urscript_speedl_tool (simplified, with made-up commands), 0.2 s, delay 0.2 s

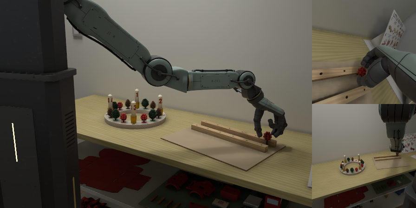R 461 441 1187, 3 100 1, 99 -3 11, 44, tips 20 25 149, 31 88 150, 8 88 150, -13 48 80. Base. Camera 506, 0 26 96, 100 -1 0

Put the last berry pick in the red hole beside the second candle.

speedl(in_tool([0.001, 0.000, 0.007, 0.00, 0.00, 0.00]), a=5)
rq_move(188)
set_thumb([0.001, 0.012, 0.000])
set_index([0.000, -0.010, 0.000])
set_middle([0.000, -0.014, 0.000])
set_ring([0.000, 0.000, 0.000])
set_base([0.000, 0.000, 0.00])
